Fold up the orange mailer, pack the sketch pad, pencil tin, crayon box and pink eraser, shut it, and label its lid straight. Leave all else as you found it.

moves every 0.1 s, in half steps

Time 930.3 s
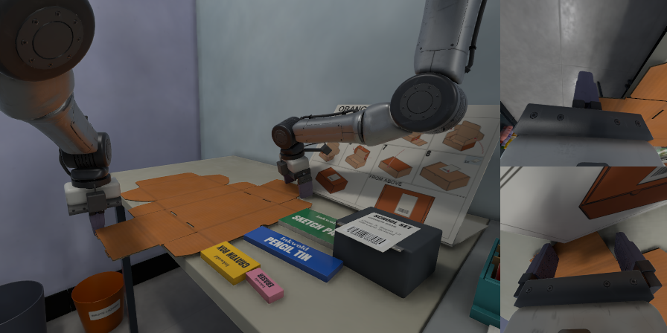C513 R537561437523595521530514406094e580498369 L417567378496600505579500561000e446477312

R486502518 L495498505
R484502520 L496498507
R483502521 L494498510
R483502521 L492498510
R484502518 L494498510
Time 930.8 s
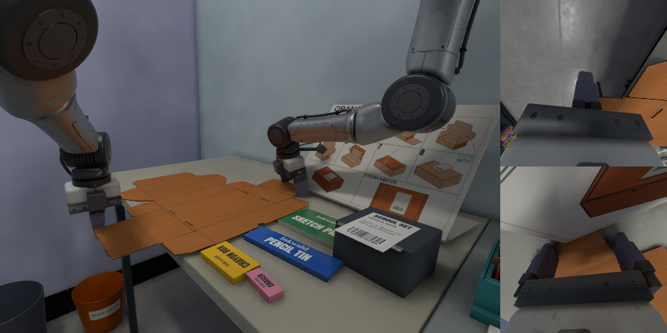C513 R535561440524595520530513406094e577498372 L416567379496600505579500561000e447477314

R484502520 L494498510
R484502520 L494498510
R484502520 L492498510
R483502521 L494498510
R483500523e496500517 L494498510
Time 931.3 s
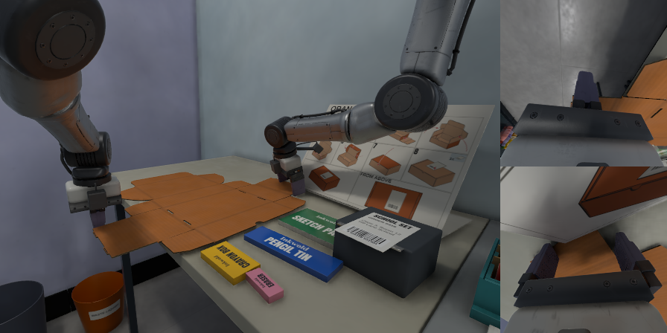C513 R533561442524595520530513406094e575498375 L416567381496600505579500561000e447477317

R484502520 L494498510
R486502518 L494498510
R486502518 L496500507
R484502518 L494498508
R487502516 L494498508
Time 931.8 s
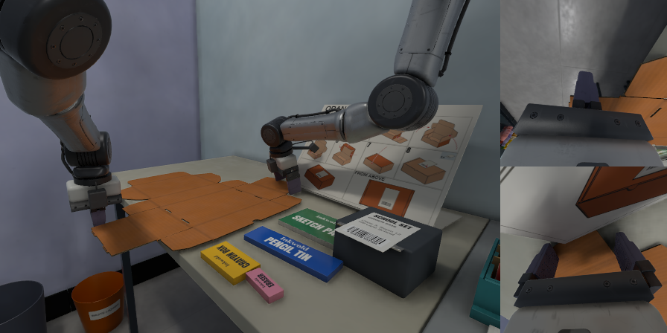C513 R530561445523595521530513406094e574497378 L415567382496600505579500561000e447476319

hold
R494502508
hold
hold
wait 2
L497498503
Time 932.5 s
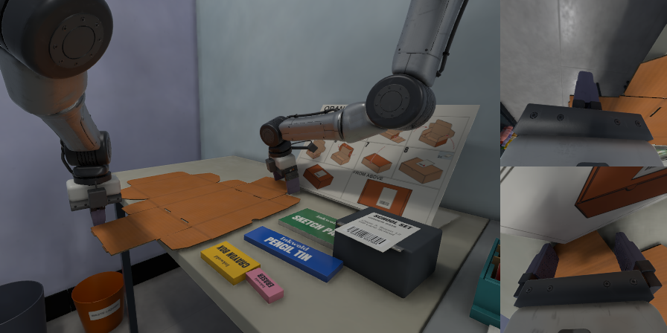C513 R530561446523595521530513406094e573497378 L415567383496600505579500561000e447476320

hold
hold
hold
hold
hold
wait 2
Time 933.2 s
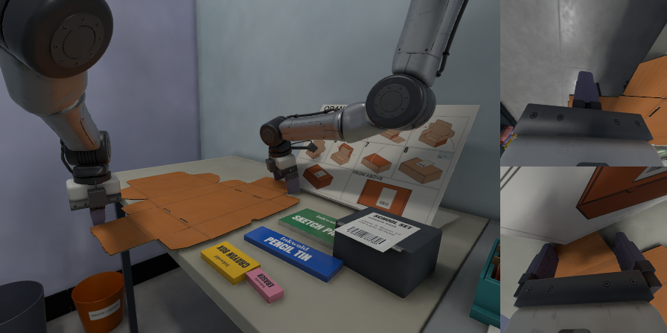C513 R530561446523595521530513406094e573497378 L414567383496600505579500561000e447476320

hold
hold
hold
hold
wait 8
R495500505505502503460 L500500500
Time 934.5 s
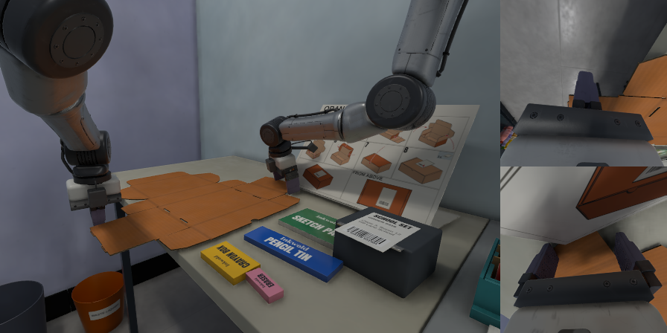C513 R530561446523595521530513406094e573497378 L414567383496600505579500561000e447476320

R495500503505502503460 L501500498
R497500503504500501460
R500500500502500500460
R500500500502500500460
R500500502502504501460
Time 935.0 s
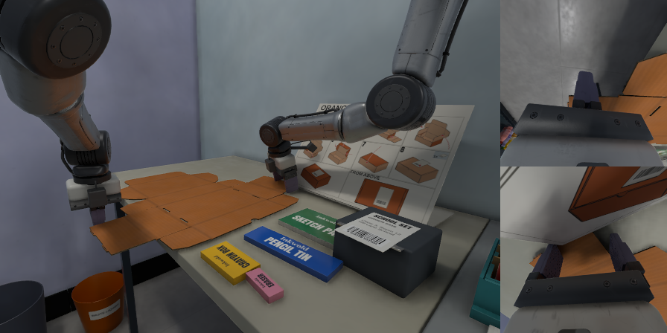C513 R529561446523595523533514407078e574497378 L414567383495600505579500561000e447476319

R500500502503506503460
R499500502501508504460 L501500498
R499498502501510504460
R499498502
hold
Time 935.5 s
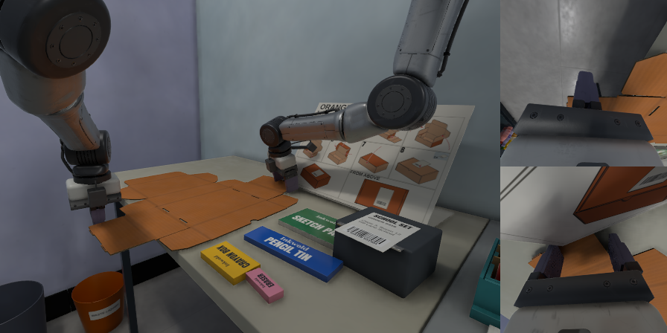C513 R529560446523595523535514407075e574498378 L414567383495600505579500561000e447476319

R500500502503514503500
R499500502
hold
hold
hold
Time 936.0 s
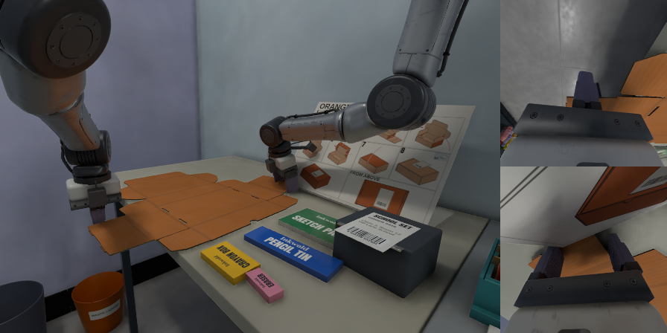C513 R529561446523595522535513407075e574497378 L414567383495600505579500561000e447476319

hold
hold
hold
hold
hold
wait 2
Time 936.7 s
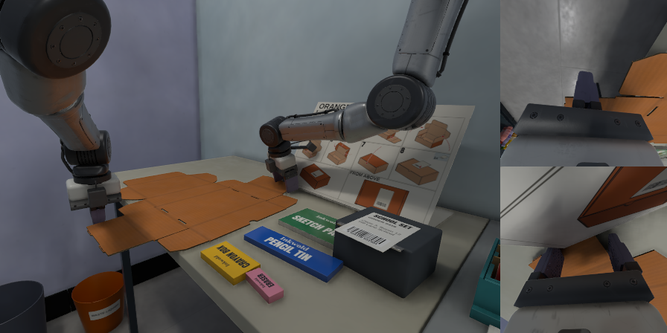C513 R529561446523595522535513407075e574497379 L414567383495600505579500561000e447476319

hold
hold
hold
hold
hold
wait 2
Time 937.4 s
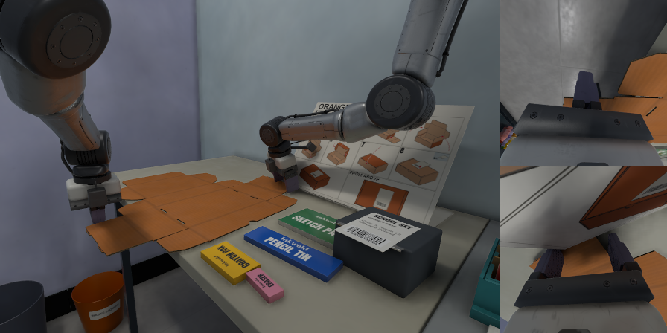C513 R529561446523595522535512407074e574497379 L414567383495600505579500561000e447476319

hold
hold
hold
hold
hold
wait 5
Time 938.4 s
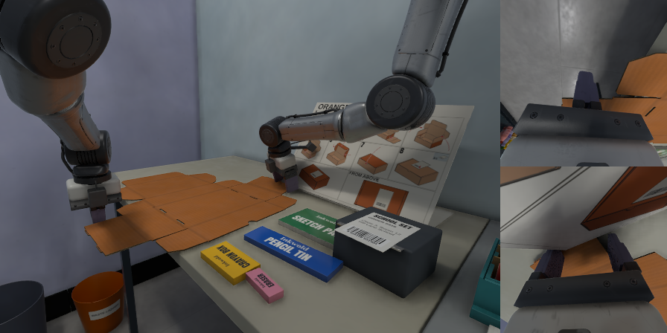C513 R529561446524595522536512407073e574497379 L415567383495600505579500561000e447476319

hold
hold
hold
hold
hold
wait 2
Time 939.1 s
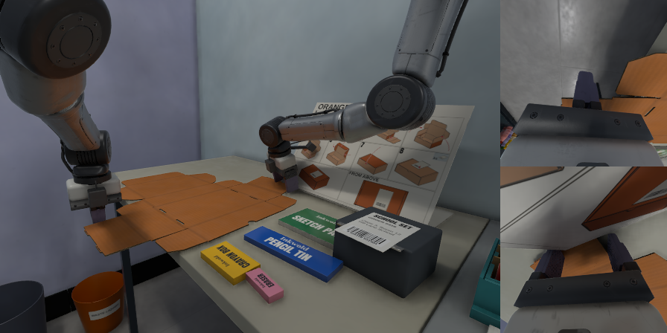C513 R529561446524595522536512408073e574497379 L415567383495600505579500561000e447476319

hold
hold
hold
hold
hold
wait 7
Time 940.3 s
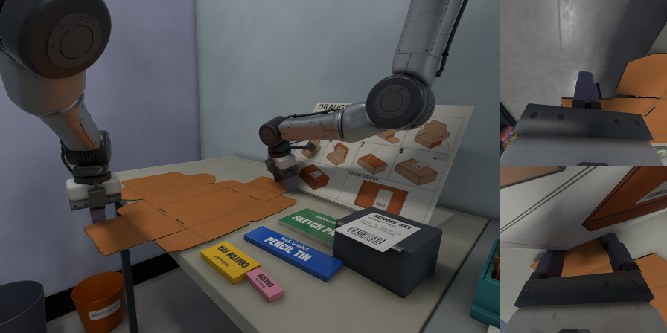C513 R529561446524595522536512408073e574497379 L414567383495600505579500561000e447476319

hold
hold
hold
hold
hold
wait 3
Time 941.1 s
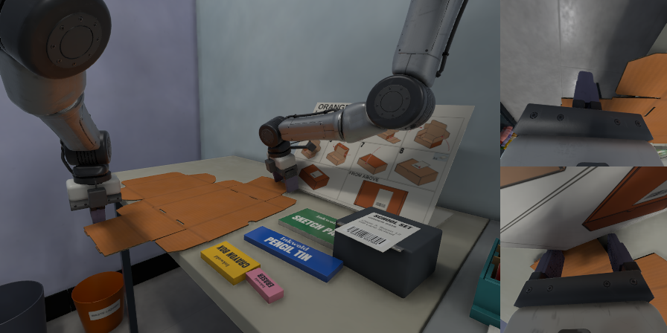C513 R529560446524595522536512408073e574497379 L414567383495600505579500561000e447476319

hold
hold
hold
hold
hold
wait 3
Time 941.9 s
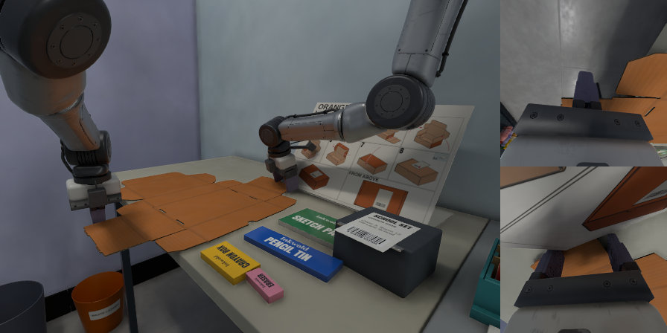C513 R529560446524595522536512408073e574497379 L414567383495600505579500561000e447476319

hold
hold
hold
hold
hold
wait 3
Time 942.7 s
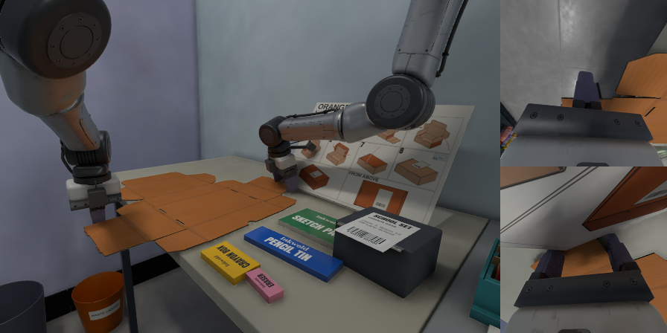C513 R529560446524595522536512408073e574497379 L414567383495600505579500561000e447476319

hold
hold
hold
hold
hold
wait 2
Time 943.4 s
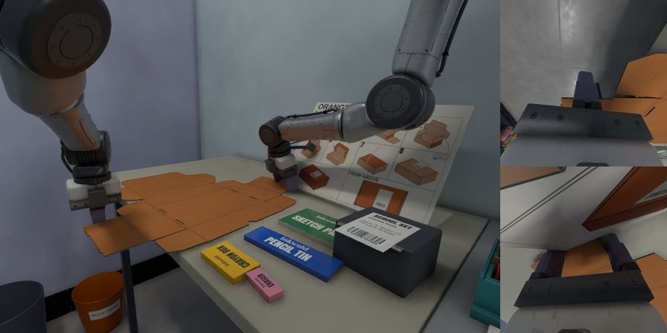C513 R529560446524595522536512408073e574497379 L414567383495600505579500561000e447476319

hold
hold
hold
hold
hold
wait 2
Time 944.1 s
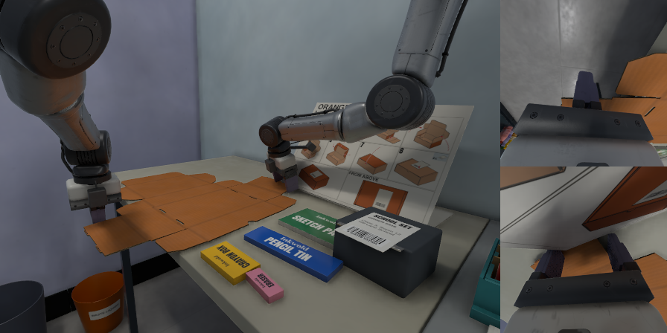C513 R529560446524595522536512408073e574497379 L414567383495600505579500561000e447476319

hold
hold
hold
hold
hold
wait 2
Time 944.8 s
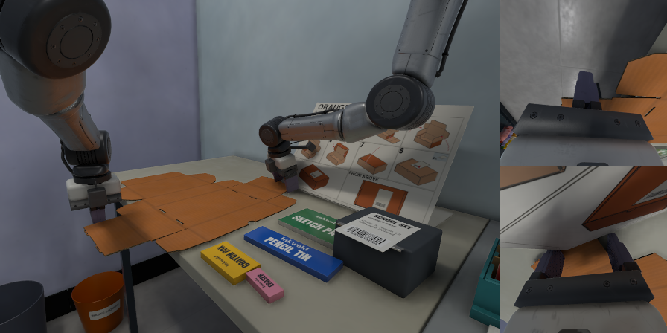C513 R529560446524595522536512408073e574497379 L414567383495600505579500561000e447476319

hold
hold
hold
hold
hold
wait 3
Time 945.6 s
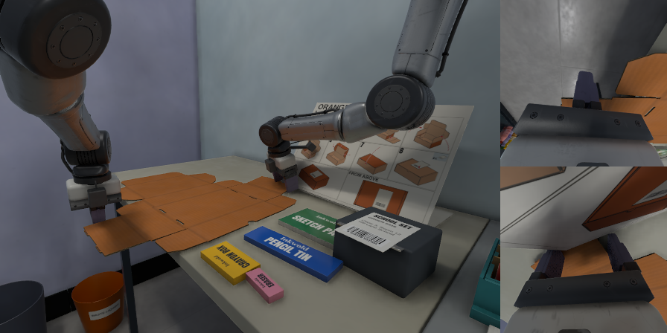C513 R529560446524595522536512408073e574497379 L414567383495600505579500561000e447476319

hold
hold
hold
hold
hold
hold
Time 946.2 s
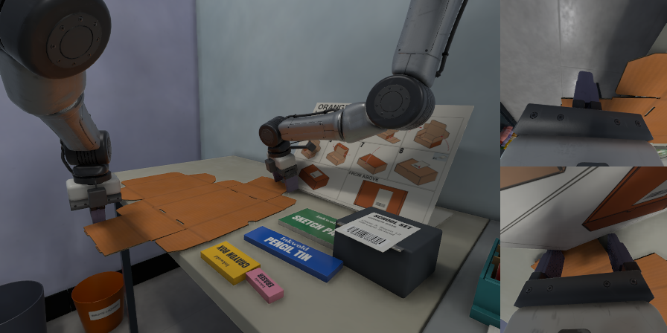C513 R529560446524595522536512408073e574497379 L414567383495600505579500561000e447476319

hold
hold
hold
hold
hold
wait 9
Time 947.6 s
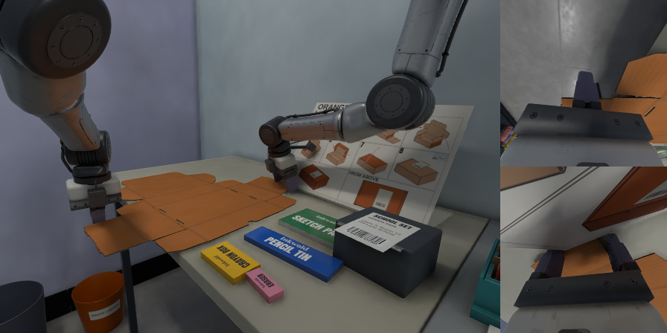C513 R529560446524595522536512408073e574497379 L414567383495600505579500561000e447476319

hold
hold
hold
hold
hold
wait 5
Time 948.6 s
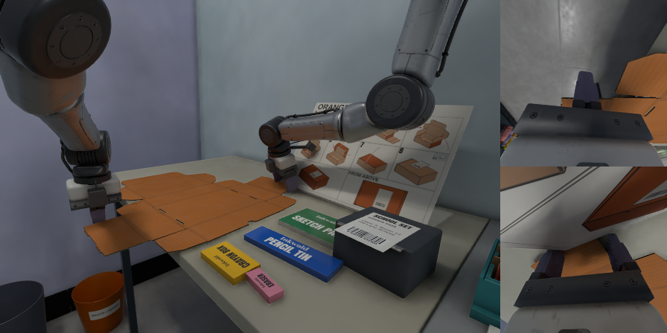C513 R529560446524595522536512408073e574497379 L414567383495600505579500561000e447476319

hold
hold
hold
hold
hold
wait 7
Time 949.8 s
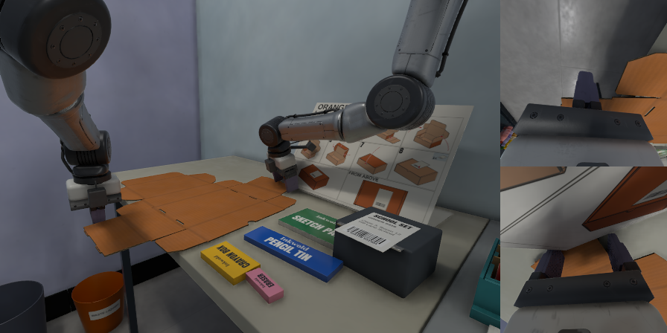C513 R529560446524595522536512408073e574497379 L414567383495600505579500561000e447476319

hold
hold
hold
hold
hold
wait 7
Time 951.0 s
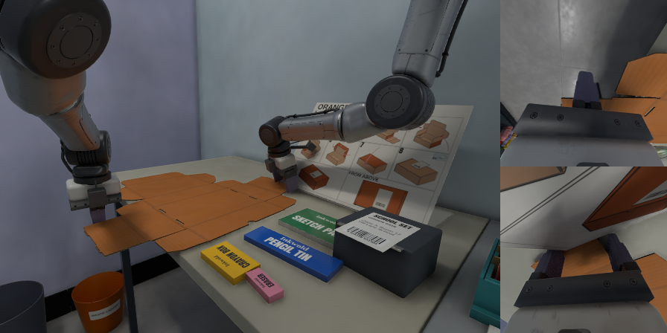C513 R529560446524595522536512408073e574497379 L414567383495600505579500561000e447476319

hold
hold
hold
hold
hold
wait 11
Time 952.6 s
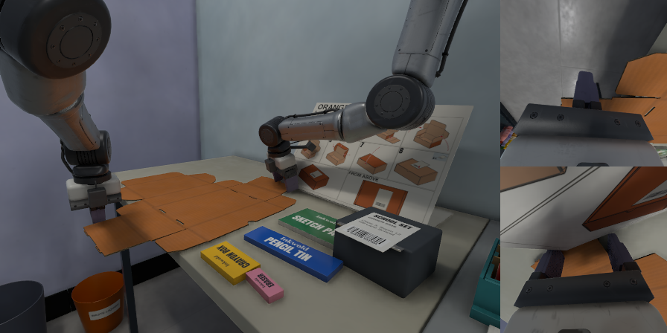C513 R529560446524594522536512408073e574497379 L414567383495600505579500561000e447476319

hold
hold
hold
hold
hold
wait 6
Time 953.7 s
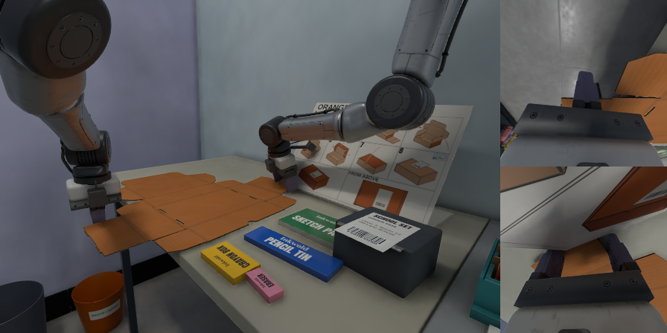C513 R529560446524594522536512408073e574497379 L414567383495600505579500561000e447476319

hold
hold
hold
hold
hold
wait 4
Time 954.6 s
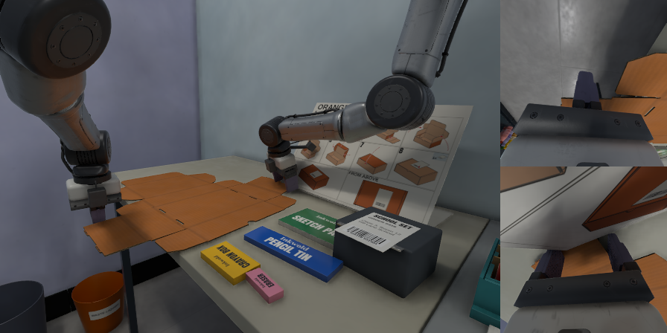C513 R529560446524594522536512408073e574497379 L414567383495600505579500561000e447476319

hold
hold
hold
hold
hold
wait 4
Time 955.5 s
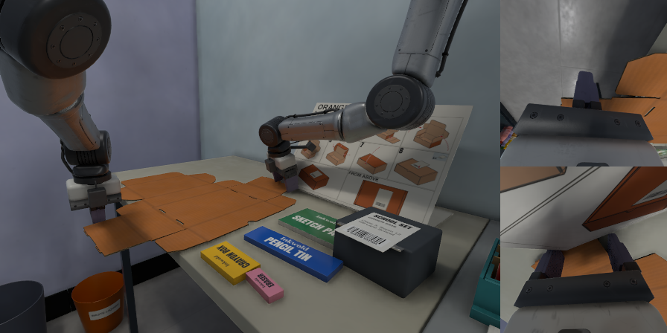C513 R529560446524595522536512408073e574497379 L414567383495600505579500561000e447476319

hold
hold
hold
hold
hold
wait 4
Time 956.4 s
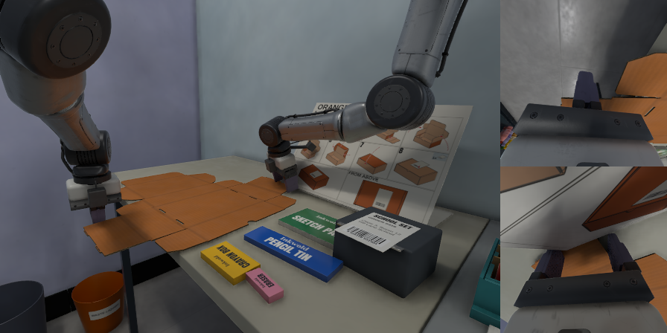C513 R529560446524594522536512408073e574497379 L414567383495600505579500561000e447476319

hold
hold
hold
hold
hold
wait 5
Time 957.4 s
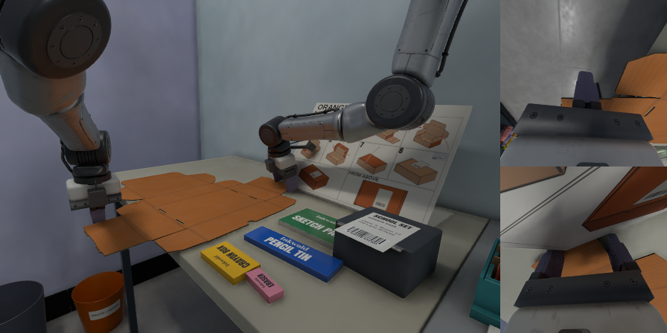C513 R529560446524594522536513408073e574497379 L414567383495600505579500561000e447476319

hold
hold
hold
hold
hold
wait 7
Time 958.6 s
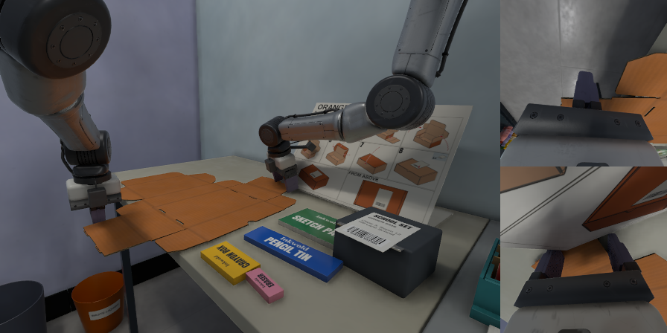C513 R529560446524594522536512408073e574497379 L414567383495600505579500561000e447476319

hold
hold
hold
hold
hold
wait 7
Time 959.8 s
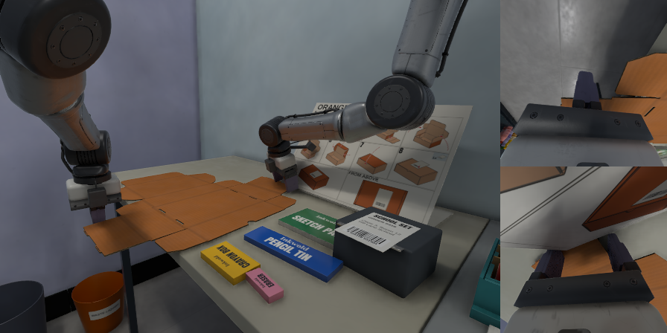C513 R529560446524594522536512408073e574497379 L414567383495600505579500561000e447476319

hold
hold
hold
hold
hold
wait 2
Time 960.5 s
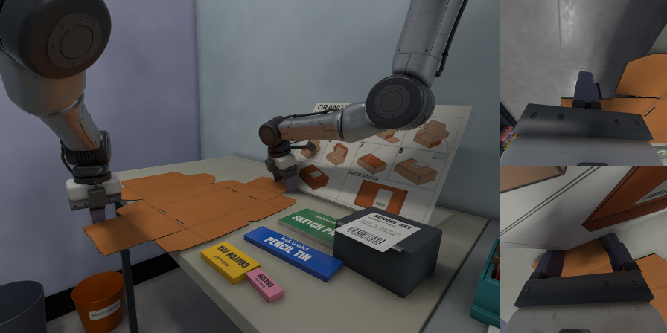C513 R529560446524594522536512408073e574497379 L414567383495600505579500561000e447476319

hold
hold
hold
hold
hold
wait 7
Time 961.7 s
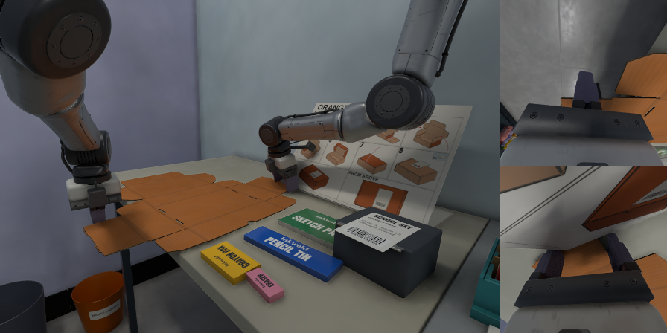C513 R529560446524594522536512408073e574497379 L414567383495600505579500561000e447476319

hold
hold
hold
hold
hold
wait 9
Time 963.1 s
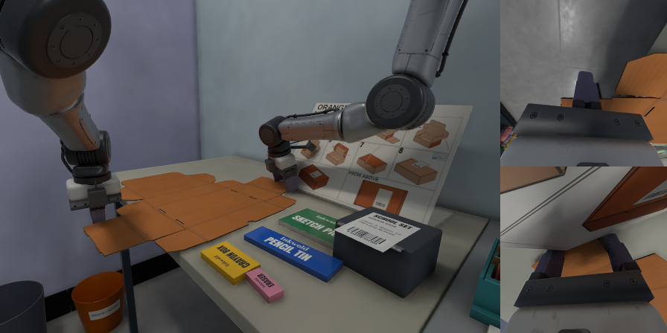C513 R529560446524594522536513408073e574497379 L414567383495600505579500561000e447476319

hold
hold
hold
hold
hold
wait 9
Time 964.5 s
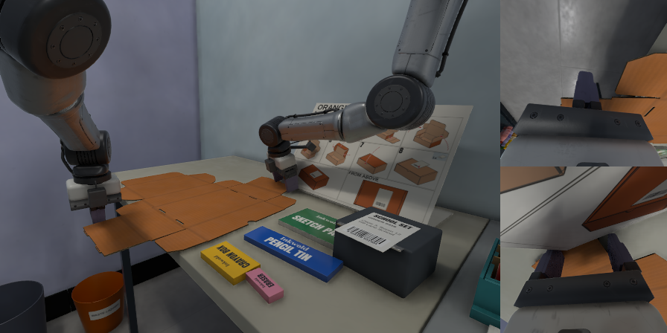C513 R529560446524595522536512408073e574497379 L414567383495600505579500561000e447476319

hold
hold
hold
hold
hold
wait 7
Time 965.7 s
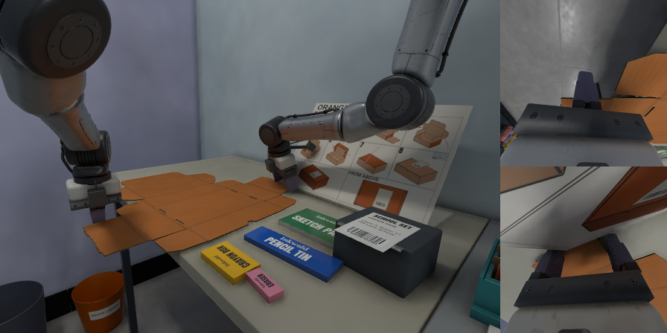C513 R529560446524594522536513408073e574497379 L414567383495600505579500561000e447476319

hold
hold
hold
hold
hold
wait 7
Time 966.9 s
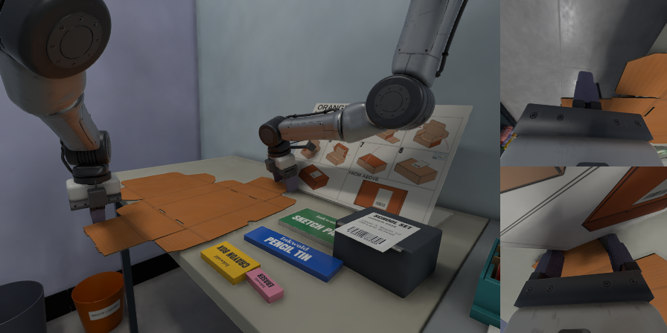C513 R529560446524594522536512408073e574497379 L414567383495600505579500561000e447476319

hold
hold
hold
hold
hold
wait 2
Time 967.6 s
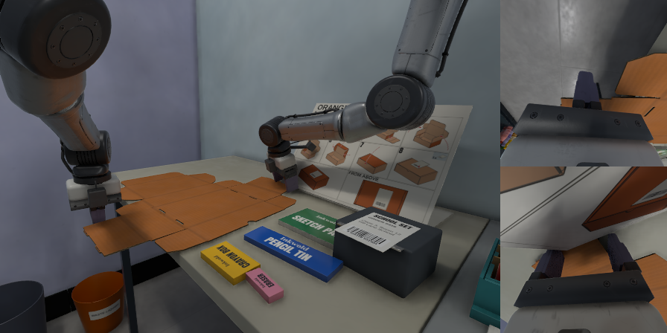C513 R529560446524594522536513408073e574497379 L414567383495600505579500561000e447476319

hold
hold
hold
hold
hold
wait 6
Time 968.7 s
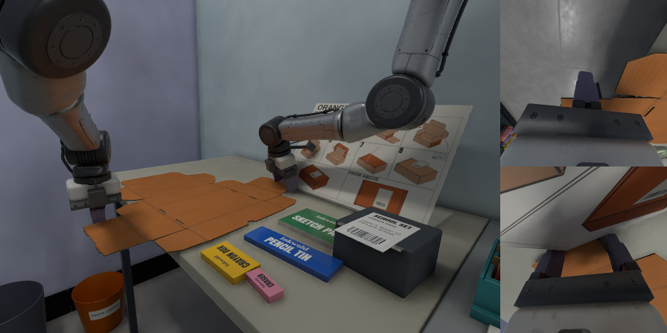C513 R529560446524594522536512408073e574497379 L414567383495600505579500561000e447476319

hold
hold
hold
hold
hold
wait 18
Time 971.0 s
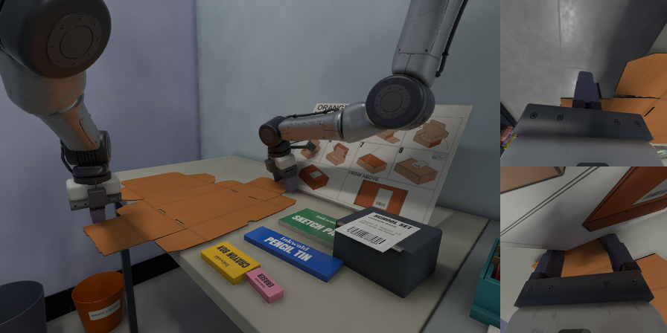C513 R529560446524594522536512408073e574497379 L414567383495600505579500561000e447476319

hold
hold
hold
hold
hold
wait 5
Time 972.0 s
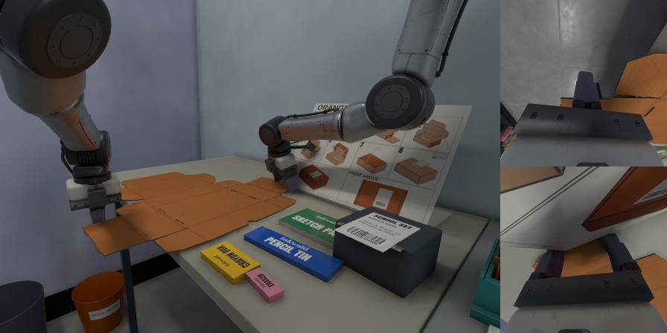C513 R529560446524594522536512408073e574497379 L414567383495600505579500561000e447476319

hold
hold
hold
hold
hold
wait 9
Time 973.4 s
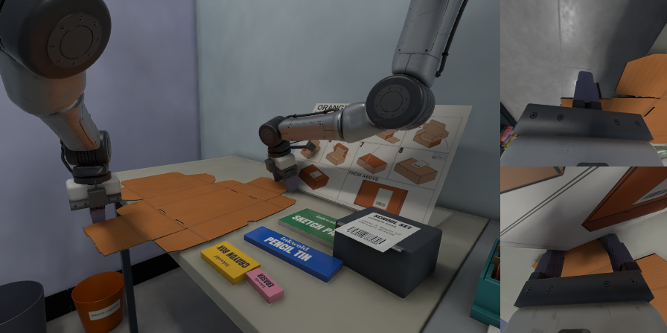C513 R529560446524594522536513408074e574497379 L414567383495600505579500561000e447476319

hold
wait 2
R498496500
R498492500
R498490500
R496492499
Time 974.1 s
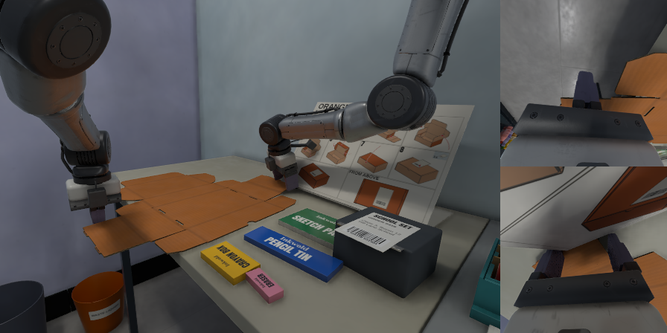C513 R529559446524594523536513408074e574497378 L414567383495600505579500561000e447476319

R496490499
R496488499
R496488499
R496490499
R494490500
